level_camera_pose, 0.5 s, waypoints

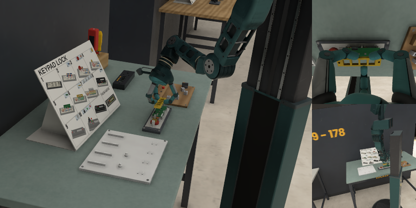R 72 683 1567, 0 100 -1, 68 1 73, 31, tips 0 -23 135, 19 11 135, -23 13 136. Base. Camera 744, 4 40 91, 100 -9 0
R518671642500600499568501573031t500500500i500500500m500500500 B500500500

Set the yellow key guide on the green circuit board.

R519675643499600500569500572017t500502498i496498497m507496497
